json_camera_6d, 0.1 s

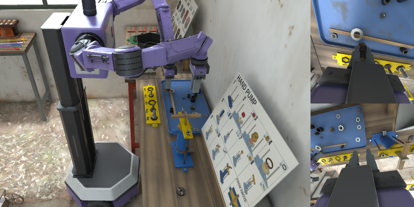R 174 -69 1160, -2 79 62, 9 62 -78, 24. L 73 -105 1525, -2 78 62, 10 62 -78, 18. Base. Camera 931, 2 -79 -62
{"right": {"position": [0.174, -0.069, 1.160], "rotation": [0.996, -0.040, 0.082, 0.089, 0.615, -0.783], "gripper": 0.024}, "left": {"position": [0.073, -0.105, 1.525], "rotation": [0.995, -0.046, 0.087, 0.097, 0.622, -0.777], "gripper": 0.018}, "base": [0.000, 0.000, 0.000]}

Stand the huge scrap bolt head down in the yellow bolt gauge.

{"right": {"position": [0.174, -0.069, 1.160], "rotation": [0.996, -0.041, 0.082, 0.090, 0.616, -0.783], "gripper": 0.024}, "left": {"position": [0.014, -0.070, 1.478], "rotation": [0.967, -0.139, 0.215, 0.255, 0.603, -0.756], "gripper": 0.000}, "base": [0.000, 0.000, 0.000]}
